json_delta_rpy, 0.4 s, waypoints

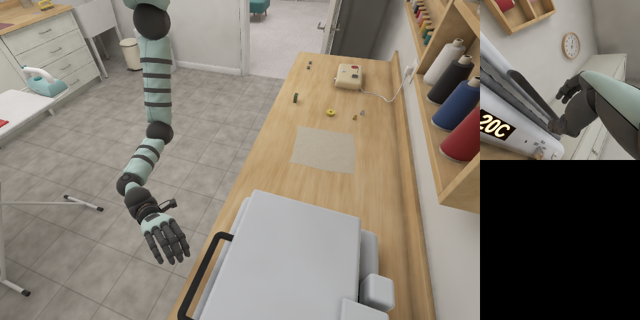R 108 649 1011, -20 89 -41, -27 35 90, 44, tips 15 18 124, 23 77 125, 5 76 125, -13 77 122, -34 77 109. Base. Camera 44 938 1592, -23 -66 -72, -93 36 -4

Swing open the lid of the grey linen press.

{"arm": {"position": {"x": -5.7, "y": 6.5, "z": 9.6}, "rotation": {"roll": 2.3, "pitch": -2.4, "yaw": 4.2}, "grip": 0.45, "thumb": {"thumb_x": -0.4, "thumb_y": -0.5, "thumb_z": -0.3}, "index": {"index_x": -0.1, "index_y": 0.1, "index_z": 0.0}, "middle": {"middle_x": 0.0, "middle_y": 0.3, "middle_z": 0.0}, "ring": {"ring_x": -0.4, "ring_y": 0.0, "ring_z": 0.0}, "little": {"little_x": 0.2, "little_y": -0.1, "little_z": 0.0}}, "base": {"forward": 0.1, "left": -0.1, "turn_left": 0.0}}
